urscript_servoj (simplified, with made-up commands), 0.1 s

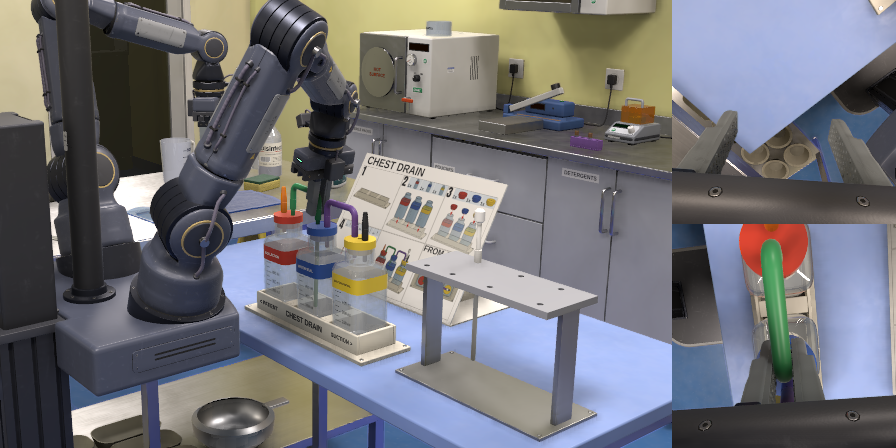R joints 12 18 34 111 -19 56 -57, 389 -105 1088, 2 25 -97, 100 -3 1, 11. L joints 8 5 14 105 -22 73 -34, 381 253 1142, 0 0 -100, -72 -69 0, 74. Torso joints 589. Base. Camera -694 -1498 1534, 61 75 -26, 78 -63 1
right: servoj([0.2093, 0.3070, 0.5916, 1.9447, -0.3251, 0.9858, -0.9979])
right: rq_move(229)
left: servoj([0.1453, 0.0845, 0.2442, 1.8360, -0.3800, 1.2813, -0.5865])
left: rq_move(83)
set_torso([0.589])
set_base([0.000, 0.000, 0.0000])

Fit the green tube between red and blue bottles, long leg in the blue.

right: servoj([0.2060, 0.3302, 0.5833, 1.9570, -0.3384, 0.9596, -0.9898])
right: rq_move(238)
left: servoj([0.1456, 0.0871, 0.2439, 1.8320, -0.3799, 1.2834, -0.5875])
set_torso([0.588])
set_base([0.000, 0.000, 0.0004])
